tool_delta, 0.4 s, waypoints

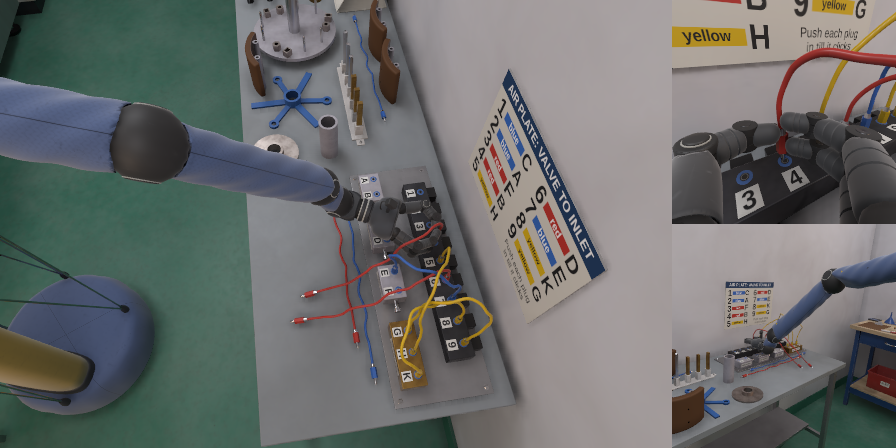R 242 950 474, 95 14 -28, -30 9 -95, 2, tips 0 -15 159, 15 5 160, -15 13 161. Base. Camera 1041, -1 88 47, 100 1 0

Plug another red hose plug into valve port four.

R495502504500502497498t500505497i500496498m500495498
